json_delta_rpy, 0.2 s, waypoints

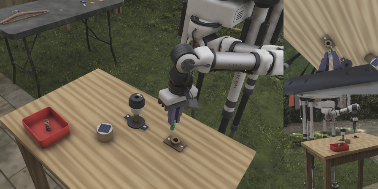R 612 139 104, 1 0 -100, 95 -32 1, 13. Base. Camera 1115 430 637, -60 -52 -61, -67 74 4

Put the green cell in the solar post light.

{"arm": {"position": {"x": 4.3, "y": -33.8, "z": 44.0}, "rotation": {"roll": -0.1, "pitch": 0.1, "yaw": -0.1}, "grip": 0.00}, "base": {"forward": -0.1, "left": 0.1, "turn_left": 0.0}}
